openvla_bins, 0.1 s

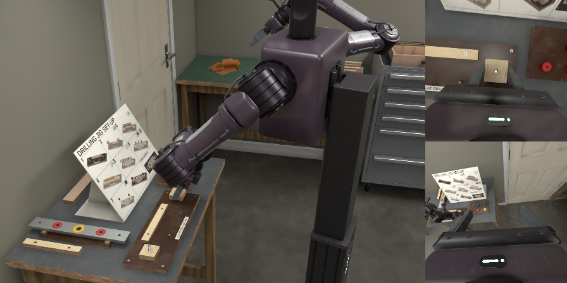R 165 -400 1698, -74 52 42, 23 -40 89, 110. L -126 185 1587, -42 75 52, 24 -46 86, 49. Base. Camera 968, -1 -88 -47

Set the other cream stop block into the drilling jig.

128 128 128 128 128 128 255 128 130 129 128 128 128 89 128 128 128
